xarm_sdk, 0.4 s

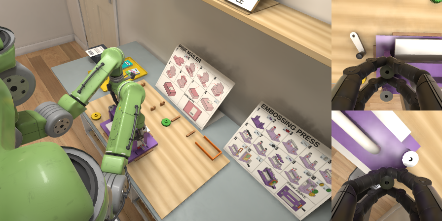R 390 104 155, 4 4 -100, 70 -71 0, 0, tips 19 -5 146, 18 6 146, -18 5 146, -18 -6 146. L 445 295 157, 6 0 -100, -1 -100 0, 0, tips 19 5 146, 18 -6 147, -18 -4 146, -18 7 146. Base. Camera 116 -341 895, 47 47 -74, 77 -63 9
right.set_servo_cartesian([390.0, 104.4, 155.3, -179.9, -3.4, 44.8])
right.set_gripper_position(0)
right.move_thumb(18.6, -5.1, 145.8)
right.move_index(18.4, 6.3, 145.8)
right.move_middle(-18.4, 5.3, 145.8)
right.move_ring(-18.4, -6.0, 145.6)
left.set_servo_cartesian([444.9, 295.0, 157.3, -179.7, -3.7, -0.5])
left.set_gripper_position(0)
left.move_thumb(18.7, 5.1, 146.5)
left.move_index(18.4, -6.1, 146.8)
left.move_middle(-18.4, -4.4, 146.4)
left.move_ring(-18.4, 7.0, 146.1)
base.move(0.0, 0.0, 0.0)

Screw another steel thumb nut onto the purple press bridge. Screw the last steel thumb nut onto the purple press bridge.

right.set_servo_cartesian([389.7, 104.9, 154.0, -179.8, -1.8, 44.8])
right.move_thumb(18.7, 10.7, 137.2)
right.move_index(18.4, -17.3, 132.8)
right.move_middle(-18.4, -17.7, 132.6)
right.move_ring(-18.4, 16.7, 132.8)
left.set_servo_cartesian([444.8, 294.6, 155.2, -179.7, -1.8, -0.4])
left.move_thumb(18.6, -12.6, 136.5)
left.move_index(18.4, 19.9, 130.8)
left.move_middle(-18.4, 20.4, 131.0)
left.move_ring(-18.4, -16.9, 131.6)
base.move(0.0, -0.2, 0.0)
